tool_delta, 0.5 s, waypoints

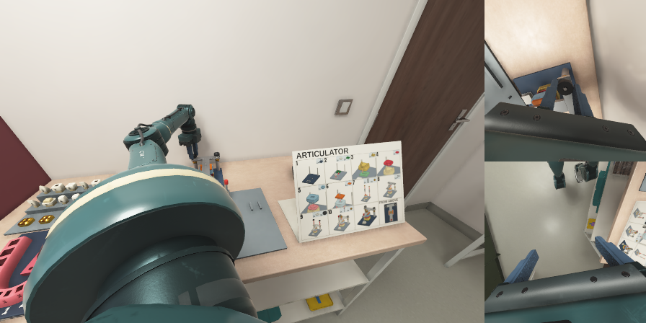R 386 140 -36, 0 100 0, -50 0 86, 110. L -238 395 687, 0 100 0, 32 0 95, 29. Base. Head 60 32. Camera 512, 0 53 85, 100 0 0

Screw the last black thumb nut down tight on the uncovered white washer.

R500500500 L500500500500500494515 B500500500 E499500
